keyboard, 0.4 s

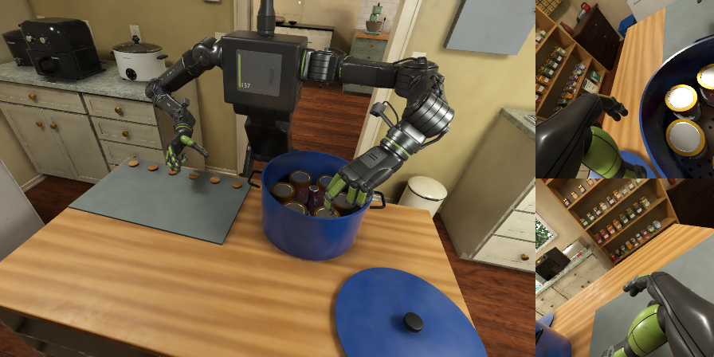R -223 480 717, 70 30 -64, -68 1 -73, 92, tips 15 -6 124, 23 100 125, 6 101 125, -10 40 66, -21 39 60. L 196 376 425, 1 100 0, 94 -1 35, 79, tips 16 0 124, 24 -94 125, 6 -94 125, -10 -40 66, -22 -39 59. Base. Camera 596, 3 60 80, 100 -5 0

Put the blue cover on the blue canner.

R> d4 r1 s2 L> d4 f2 s2 x1 B 5 72 -6.7
